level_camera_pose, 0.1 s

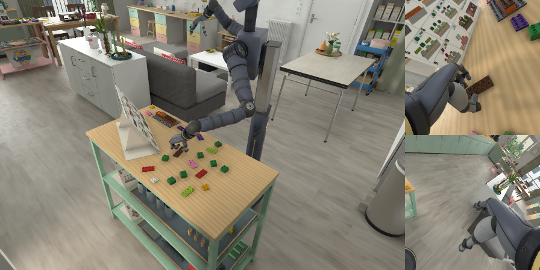R -21 429 1921, 0 100 0, -92 0 38, 96, tips 15 -12 123, 21 106 124, 4 106 125, -13 107 122, -28 104 102. L -110 875 1100, 0 100 0, 89 0 -46, 25, tips 17 -19 107, 17 -75 108, 6 -44 74, -10 -40 66, -22 -39 60. Base. Camera 893, 1 57 82, 100 -3 0
R495607730500600500408500538096t500500500i500500500m500500500r500500500l500500500 L473719525500600500589500454025t500500500i500500500m500500500r500500500l500500500 B500500500

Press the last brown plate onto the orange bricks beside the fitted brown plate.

L473721525500600500589500454025m500501500r500499500
